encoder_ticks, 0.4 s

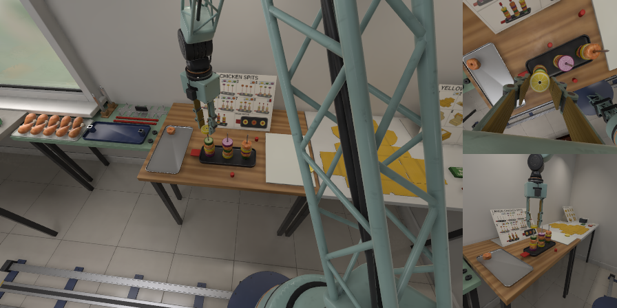R joints -32 36 106 0 38 64, 663 393 211, 0 0 -100, -53 -85 0, 50. Torso joints 163. Camera 55 218 787, 62 7 -78, 11 -99 0
1686,2458,3251,2051,2483,2774,50,163

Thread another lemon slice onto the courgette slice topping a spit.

1686,2475,3259,2050,2457,2775,47,163
